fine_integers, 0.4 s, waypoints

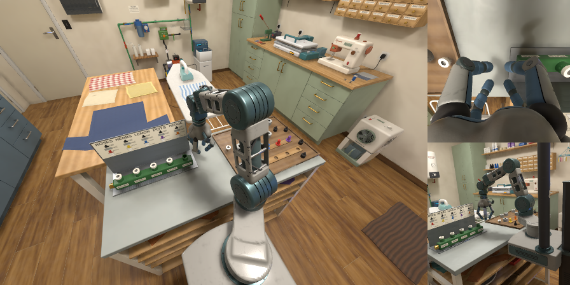R 544 -22 108, 0 0 -100, 70 71 0, 39, tips 0 -29 157, 30 0 157, 0 29 157, -29 0 157. Base. Head -23 46. Camera 14 132 703, 64 -27 -72, -39 -92 0
54352,-2225,10815,11859,29075,58,3919,0,-2914,15695,2965,0,15747,0,2904,15694,-2912,0,15717,0,0,0,-4005,7991

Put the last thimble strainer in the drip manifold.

54341,-18396,9372,11874,29057,2,3974,0,-2938,15703,2899,0,15679,0,2901,15679,-2931,0,15709,-4,0,-1,-3999,7989
